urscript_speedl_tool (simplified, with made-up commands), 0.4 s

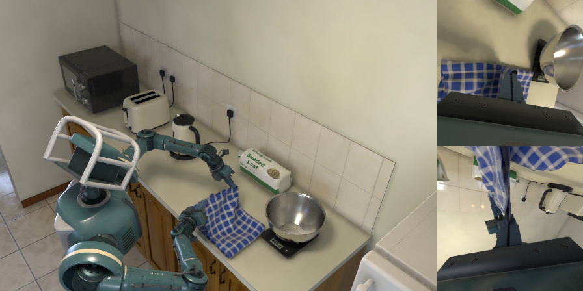R -43 1155 1231, 41 2 91, -81 47 35, 2. L 85 1157 1351, 54 84 -2, 59 -40 -70, 2. Camera 1321, 1 57 82, 100 -2 0

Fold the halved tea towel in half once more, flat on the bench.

right: speedl(in_tool([0.049, 0.139, 0.054, -0.39, -0.01, -0.51]), a=5)
right: rq_move(255)
left: speedl(in_tool([-0.028, -0.149, 0.048, -0.29, -0.12, -0.12]), a=5)
left: rq_move(252)
